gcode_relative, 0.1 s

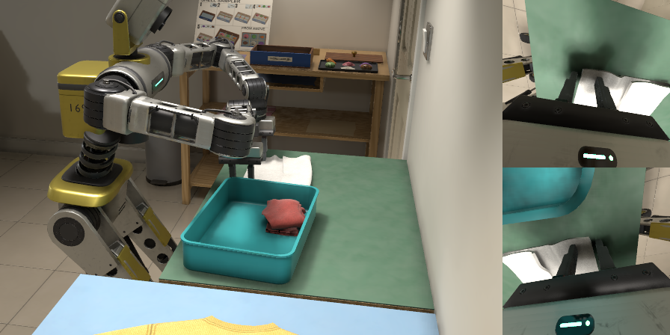R 329 2 814, 6 0 -100, -100 5 -6, 34. L 342 238 814, 6 0 -100, 100 -6 6, 34. Base. Camera 508 -1490 1473, -10 92 -37, 99 11 2

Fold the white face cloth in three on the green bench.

T1 G91 G1 X1.5 Y-0.1 Z0.0 A0.0 B0.0 C0.0 S28.0
T2 G91 G1 X1.8 Y-0.1 Z0.0 A0.0 B0.0 C0.0 S26.2
